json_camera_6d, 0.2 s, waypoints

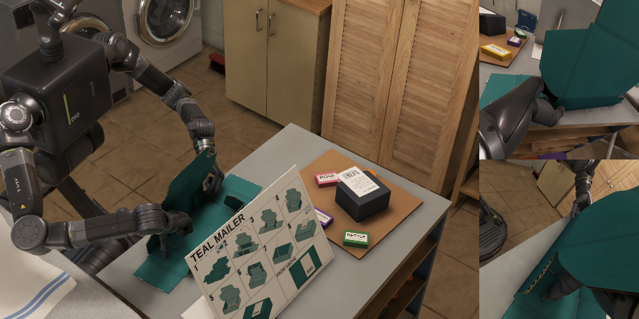R -184 232 1870, 10 76 65, 40 -62 67, 96, tips 16 -10 123, 24 104 125, 5 104 125, -10 40 66, -21 39 59. L -122 106 1983, -44 88 -19, -85 -34 40, 1, tips 14 -41 120, 22 -58 122, 6 -57 122, -10 -40 61, -21 -40 55. Base. Camera 2279, -1 -75 -66
{"right": {"position": [-0.184, 0.232, 1.870], "rotation": [-0.913, -0.193, 0.360, 0.397, -0.625, 0.672], "gripper": 0.096, "thumb": [0.016, -0.010, 0.123], "index": [0.024, 0.104, 0.125], "middle": [0.005, 0.104, 0.125], "ring": [-0.010, 0.040, 0.066], "little": [-0.021, 0.039, 0.059]}, "left": {"position": [-0.122, 0.106, 1.983], "rotation": [-0.291, -0.338, -0.895, -0.850, -0.339, 0.404], "gripper": 0.001, "thumb": [0.014, -0.041, 0.120], "index": [0.022, -0.058, 0.122], "middle": [0.006, -0.057, 0.122], "ring": [-0.010, -0.040, 0.061], "little": [-0.021, -0.040, 0.055]}, "base": [0.000, 0.000, 0.000]}

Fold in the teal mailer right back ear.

{"right": {"position": [-0.187, 0.242, 1.877], "rotation": [-0.915, -0.200, 0.351, 0.396, -0.608, 0.688], "gripper": 0.085, "thumb": [0.018, -0.006, 0.123], "index": [0.024, 0.104, 0.125], "middle": [0.006, 0.098, 0.127], "ring": [-0.010, 0.041, 0.066], "little": [-0.021, 0.039, 0.059]}, "left": {"position": [-0.121, 0.106, 1.982], "rotation": [-0.290, -0.338, -0.895, -0.850, -0.339, 0.404], "gripper": 0.000, "thumb": [0.017, -0.055, 0.115], "index": [0.022, -0.053, 0.121], "middle": [0.005, -0.046, 0.119], "ring": [-0.010, -0.041, 0.058], "little": [-0.021, -0.041, 0.053]}, "base": [0.000, 0.000, 0.000]}
